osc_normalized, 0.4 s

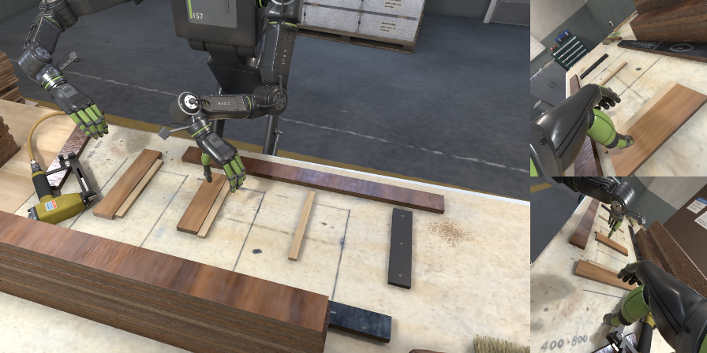R 483 -232 131, 4 17 -98, 30 94 18, 78, tips 15 0 124, 21 93 125, 4 93 125, -12 93 121, -28 95 107. L 520 170 56, 15 11 -98, -28 -95 -15, 72, tips 15 -3 125, 21 -90 126, 4 -90 125, -12 -90 122, -28 -90 109. Camera 1214 495 785, -70 -20 -68, -28 96 0

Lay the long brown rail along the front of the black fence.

[0.000, -0.003, -0.001, 0.000, 0.000, 0.000, -0.63, 0.000, 0.000, 0.000, 0.000, 0.000, 0.000, 0.000, 0.000, 0.000, 0.000, 0.000, 0.000, 0.000, 0.000, 0.000, -0.182, 0.272, 0.009, -0.020, 0.016, -0.429, -0.50, 0.000, 0.000, 0.000, 0.000, 0.000, 0.000, 0.000, 0.000, 0.000, 0.000, 0.000, 0.000, 0.000, 0.000, 0.000]
